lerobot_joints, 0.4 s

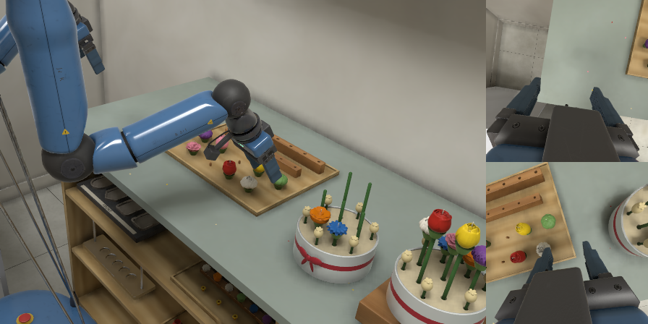R joints 24 -4 116 7 -84 -14, 483 -361 118, 49 -8 -87, -15 -99 0, 57. L joints 4 -12 141 0 -105 -6, 400 238 194, 41 3 -91, -2 -100 -4, 94. Torso joints 705. Base. Camera -297 -1005 739, 63 58 -52, 71 -70 8
{"right_j1.pos": 23.6, "right_j2.pos": -3.8, "right_j3.pos": 116.4, "right_j4.pos": 7.4, "right_j5.pos": -83.6, "right_j6.pos": -13.8, "right_grip.pos": 61, "left_j1.pos": 3.8, "left_j2.pos": -12.2, "left_j3.pos": 141.3, "left_j4.pos": -0.2, "left_j5.pos": -105.0, "left_j6.pos": -5.6, "left_grip.pos": 100, "t1.pos": 704.6, "forward.pos": 0.0, "left.pos": 0.0, "turn_left.pos": 0.0}

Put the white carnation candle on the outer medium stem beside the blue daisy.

{"right_j1.pos": 11.0, "right_j2.pos": -9.1, "right_j3.pos": 114.8, "right_j4.pos": 0.4, "right_j5.pos": -75.8, "right_j6.pos": -0.7, "right_grip.pos": 61, "left_j1.pos": 3.8, "left_j2.pos": -12.2, "left_j3.pos": 141.2, "left_j4.pos": -0.3, "left_j5.pos": -105.0, "left_j6.pos": -5.5, "left_grip.pos": 100, "t1.pos": 704.6, "forward.pos": -0.1, "left.pos": -0.2, "turn_left.pos": 0.0}
